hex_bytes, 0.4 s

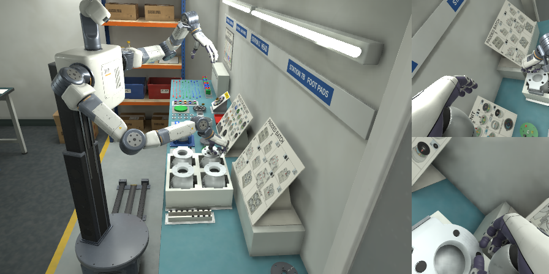R 94 765 1257, 3 100 1, 96 -3 26, 5, tips 17 33 107, 18 61 108, 7 43 74, -10 41 65, -21 40 59. L -5 357 1564, 0 100 0, -81 0 59, 96, tips 15 21 118, 21 -114 119, 4 -115 121, -13 -115 117, -28 -113 96. Base. Camera 929, 2 47 88, 100 -4 0

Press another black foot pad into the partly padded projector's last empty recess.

7EF74977090E7F4802F1F8008008008008008008008008008007F3807800800800800800800800800800000800800800800800800800800800800800800800800800800800800
